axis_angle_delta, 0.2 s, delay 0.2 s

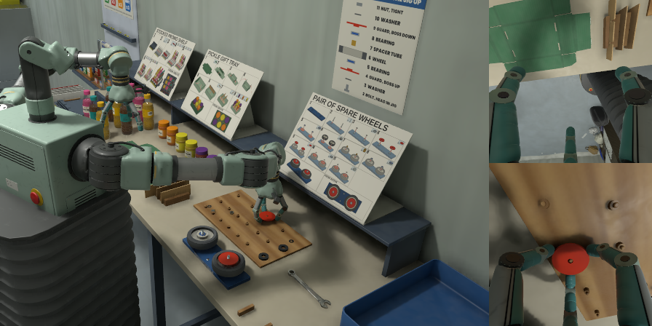R 571 -388 15, 0 0 -100, -28 96 0, 56, tips 0 -37 146, 31 18 146, -31 18 146. L 478 192 250, 0 0 -100, 0 -100 0, 142, tips 0 82 147, 71 -41 147, -71 -41 147. Base. Camera -640 -1026 923, 76 46 -46, 54 -84 4

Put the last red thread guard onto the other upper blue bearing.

right position: 0.0 -0.1 1.1; gripper: 4.0; thumb: 0.0 0.6 -0.1; index: -0.6 -0.4 -0.2; middle: 0.6 -0.4 -0.2
left position: 0.0 0.0 0.0
base: 0.0 0.0 0.0
